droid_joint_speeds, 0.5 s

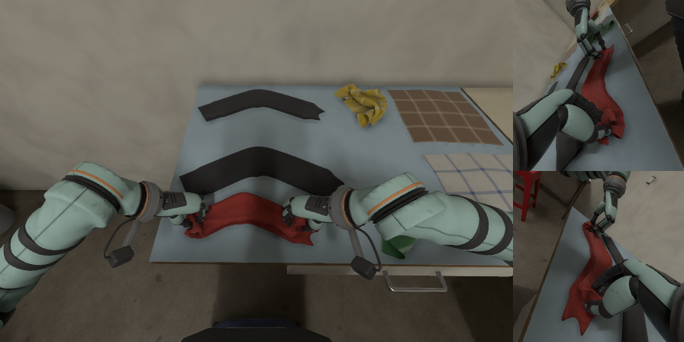R joints 51 59 -40 143 79 -83 48, 387 -85 150, 3 4 -100, 51 86 5, 19, tips 13 23 105, 18 55 105, 3 55 105. L joints 35 48 -18 139 93 -102 34, 397 128 142, 0 0 -100, -46 89 0, 1, tips 14 -29 105, 18 -43 105, 7 -42 105. Torso joints 128. Base. Head 0 38. Camera 226 0 567, 58 0 -82, 0 -100 0

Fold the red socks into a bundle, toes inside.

[-0.11, 0.01, 0.11, 0.04, 0.02, 0.00, -0.05, 0.58, 0.000, -0.011, 0.000, 0.000, 0.011, 0.000, 0.000, 0.013, 0.000, 0.00, 0.00, 0.00, 0.00, 0.00, 0.00, 0.00, 1.00, 0.000, 0.000, 0.000, 0.000, 0.000, 0.000, 0.000, 0.000, 0.000, 0.000, 0.000, 0.000, 0.000, 0.00, 0.00]
